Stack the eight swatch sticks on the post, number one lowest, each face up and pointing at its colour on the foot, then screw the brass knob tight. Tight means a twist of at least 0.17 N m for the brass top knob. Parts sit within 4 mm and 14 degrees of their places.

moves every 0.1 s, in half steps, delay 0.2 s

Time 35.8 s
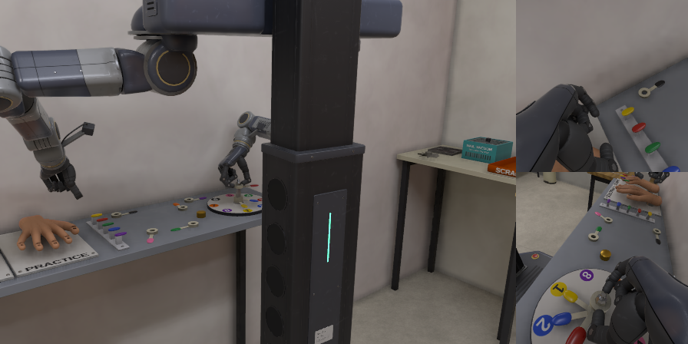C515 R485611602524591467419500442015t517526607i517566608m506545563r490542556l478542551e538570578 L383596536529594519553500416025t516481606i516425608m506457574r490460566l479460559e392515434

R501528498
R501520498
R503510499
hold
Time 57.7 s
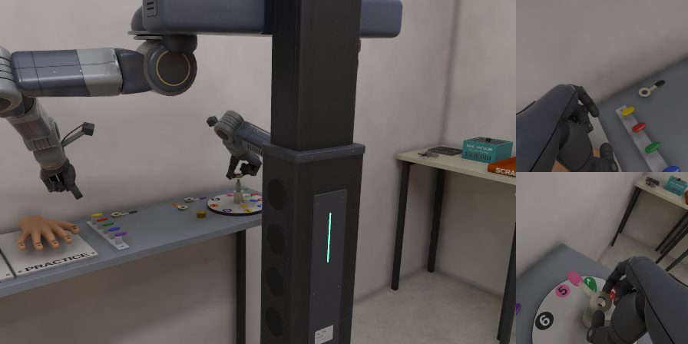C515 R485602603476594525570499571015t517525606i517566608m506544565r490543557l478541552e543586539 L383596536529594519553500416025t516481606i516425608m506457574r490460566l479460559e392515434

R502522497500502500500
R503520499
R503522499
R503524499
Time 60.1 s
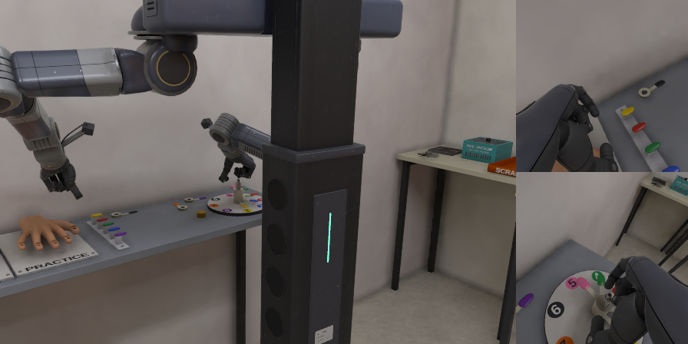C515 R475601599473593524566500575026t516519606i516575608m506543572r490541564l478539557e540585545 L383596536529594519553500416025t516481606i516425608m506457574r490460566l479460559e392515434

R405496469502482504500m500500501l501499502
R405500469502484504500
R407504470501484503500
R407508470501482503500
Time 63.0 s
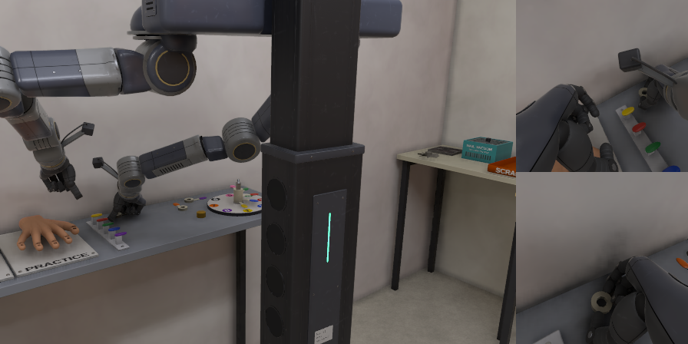C515 R395625575454588509518500598016t517524606i517566608m506543574r490541566l479539559e490561548 L383596536529594519553500415025t516481606i516425608m506457574r490460566l479460559e392515434

R503500499t500506498i501495497m500500497r500500497l501500497
R504492501t500507498i501493497
R507480500500498500500m500500497r500500497
R513462502500492500500t500505499i501494498m500500497r500500497l501501497
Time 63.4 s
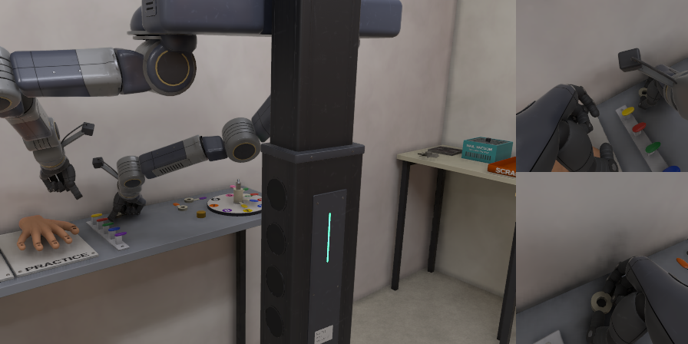C515 R395625575454588508518500598015t517525606i517566607m506543572r490540564l479539558e490561548 L383597536529594519553500416025t516481606i516425608m506457574r490460566l479460559e392515434

R525450503500484500500t500502499i501495499m500500497
R540448506500476500500i501495498m500500497r500500497e566538545
R549450507500468500500t500503498i501494497m500500497r500501497l500500498e579540544
R555456509500464500500t500504498i501493497m500500497
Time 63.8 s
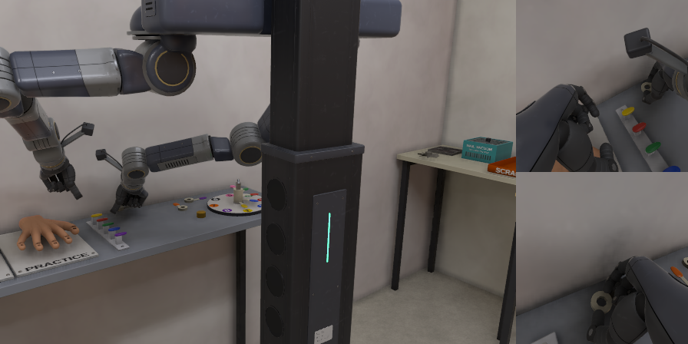C515 R399617575454588504510500600014t518526607i517566608m506543569r490540561l479540554e500567556 L383596536529594519553500415025t516481606i516425608m506457574r490460566l479460559e392515434

R558462511499462502500t500505498i501492497m500500497r500501497l500501498
R560466512499462502500t500506498
R563468512500462500500t500507497i502491496m500501498r500501498l500501499
R563472512500462500500t500505498i502492497
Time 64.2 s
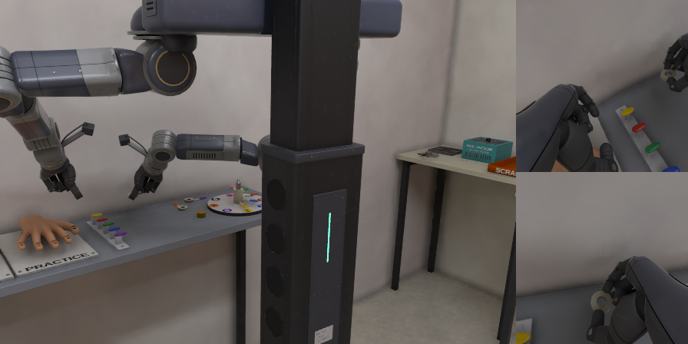C515 R412607577454588490480501598014t518526607i517566608m506543565r490541557l479541552e520576560 L383596536529594519553500415025t516481606i516425608m506457574r490460566l479460559e392515434

R563476514500462500500i501493497r500501499l500501499
R564478517500462500500t500503498m500501499r499501499l500501499e563514493
R564480517500460500500t499502498i500495498
R565480518500460500500m500500501r500500501l500500501
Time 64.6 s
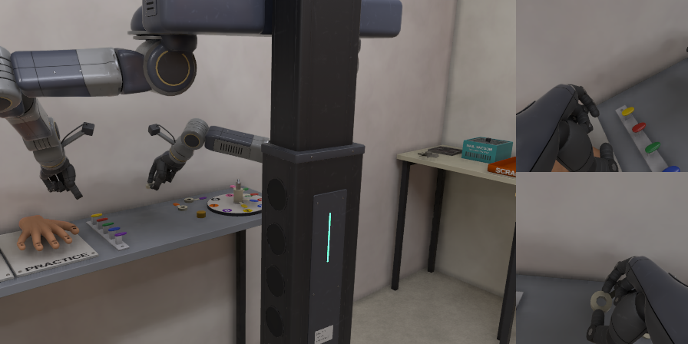C515 R426602580459588477453501588015t518526607i517566608m506544563r490542556l478542551e535581558 L383596536529594519554500416025t516481606i516425608m506457574r490460566l479460559e392515434

R564482520500462500500t499502499
R564484520500462500500
R564486520500460500500l501499501
R566486521502460501500
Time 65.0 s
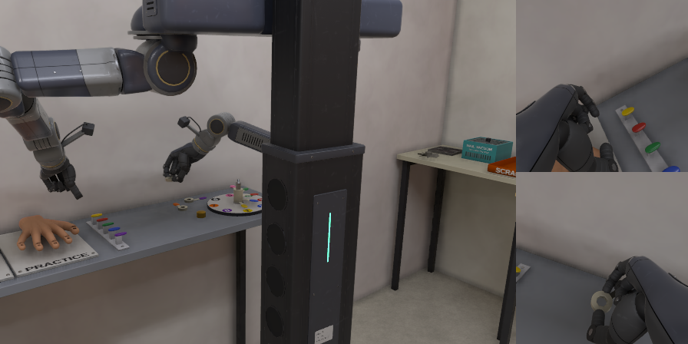C515 R438598583466588468433501574015t517526607i517566608m506545564r490542557l478542552e544582556 L383596536529594519553500416025t516481606i516425608m506457574r490460566l479460559e392515434

R565488523502460501500t500503498i501494497
R565490523500460500500t500502498i501495498
R563490524498462499500t500503498i501494497l500501499
R563492524500462500500t500502499i501495498
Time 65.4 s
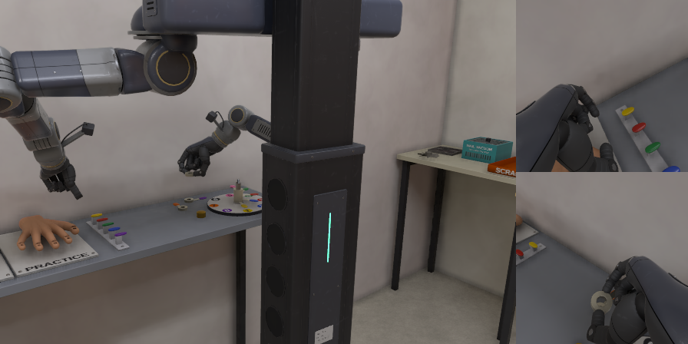C515 R452596587476588460414500551015t518526607i517566608m506544564r490542557l479541552e549581558 L383596536529594519553500416025t516481606i516425608m506457574r490460566l479460559e392515434

R562494526500462500500t499502499e521478544
R562496526501462498500l500500501
R563500529501462498500i501494498
R560504529500460500500i501495498
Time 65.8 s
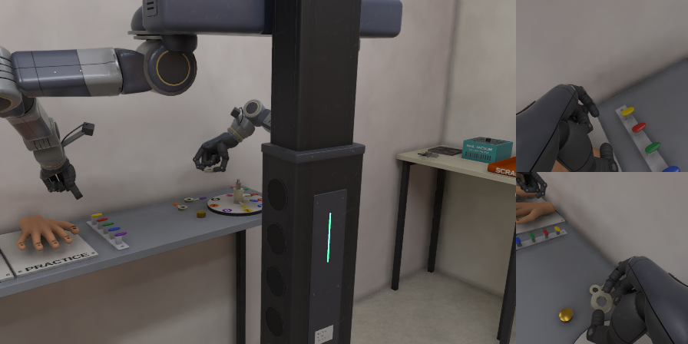C515 R466594593488588455403500525015t518526607i517566608m506544564r490542557l478542552e553577566 L383596536529594519553500416025t516481606i516425608m506457574r490460566l479460559e392515434

R558508528500460500500
R554518527500464500500m500500501l501499500
R546526525498466499500
R529528515500472500500
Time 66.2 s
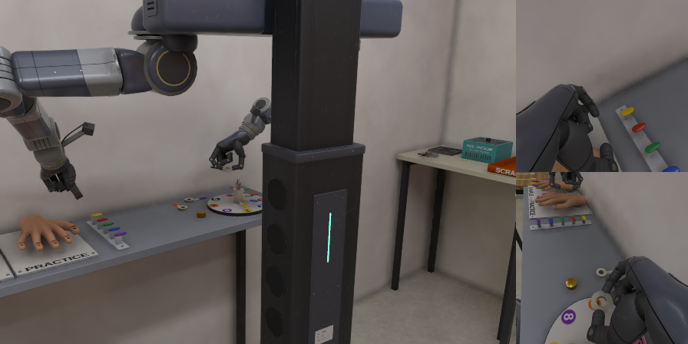C515 R480596599502588453400500495015t517526607i518566608m506544564r490542557l478542552e555572574 L383596536529594519553500416025t516481606i516425608m506457574r490460566l479460559e392515434

R513524506500480500500
R504514501
hold
hold
